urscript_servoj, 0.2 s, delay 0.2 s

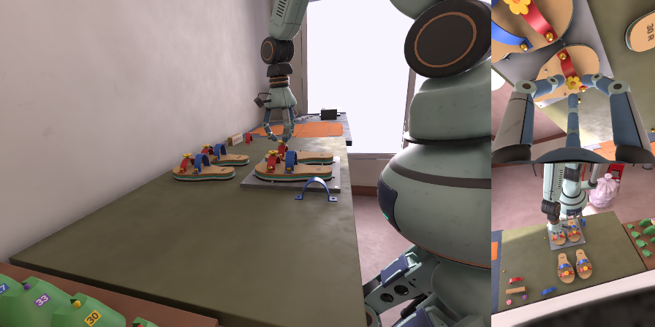R joints 31 18 124 9 33 23, 315 -197 96, -2 2 -100, 49 -87 -3, 32, tips 0 -24 146, 21 12 146, -21 12 146. Torso joints 260. Base. Camera 161 571 254, 33 -90 -29, -94 -32 -8
servoj([0.5340, 0.3149, 2.1616, 0.1520, 0.5689, 0.3968])
rq_move(198)
set_thumb([0.000, -0.024, 0.146])
set_index([0.021, 0.012, 0.146])
set_middle([-0.021, 0.012, 0.146])
set_torso([0.260])
set_base([0.000, 0.000, 0.0000])

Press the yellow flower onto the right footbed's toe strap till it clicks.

servoj([0.5325, 0.2924, 2.1891, 0.1525, 0.5296, 0.4031])
set_index([0.020, 0.012, 0.146])
set_base([0.000, 0.000, -0.0001])
